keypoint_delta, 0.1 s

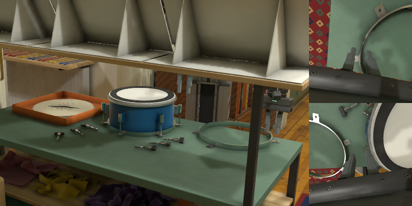R 122 408 1627, -6 99 -9, -94 -2 35, 24. L 430 511 1489, -7 99 -12, -86 0 50, 24. Base. Camera 1386, 1 27 96, 100 -3 0

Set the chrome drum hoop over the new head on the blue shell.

R539536500498500491501501498 L499500500 B500500500
